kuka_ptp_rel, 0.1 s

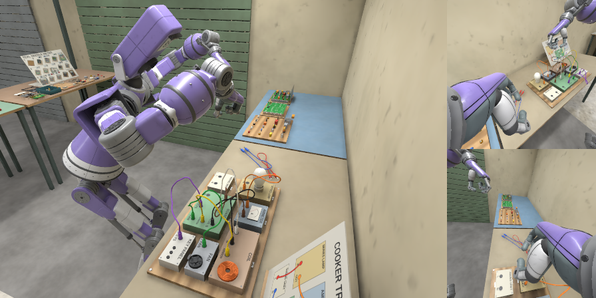R joints 142 68 -86 108 123 -73 11, 439 -180 349, -23 28 -93, 77 64 0, 10, tips 17 29 106, 17 65 108, 6 43 75, -10 40 66. L joints 140 70 -81 108 124 -76 11, 427 191 361, -24 -29 -93, -77 64 0, 14, tips 17 -27 106, 17 -67 108, 6 -44 74, -10 -40 66. Torso joints 402. Base. Camera 394 -999 694, 5 86 -50, 100 -5 1

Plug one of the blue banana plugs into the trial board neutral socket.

R: PTP_REL {A1 -1.25, A2 -2.23, A3 -0.74, A4 0.08, A5 -2.50, A6 2.11, A7 1.32}
R: GRIP(8.1)
R: SET_thumb({thumb_x 1.0, thumb_y -2.0, thumb_z -0.2})
R: SET_index({index_x 0.0, index_y 1.8, index_z -1.0})
L: GRIP(14.1)
